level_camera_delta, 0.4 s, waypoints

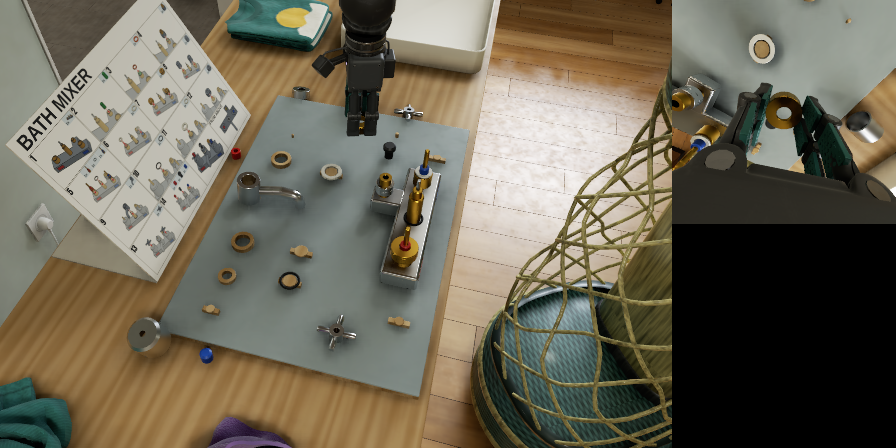R 47 689 803, -1 100 0, -6 0 100, 39. Camera 797, 0 78 63, 100 0 0

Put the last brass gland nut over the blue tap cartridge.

R571451433500484500461
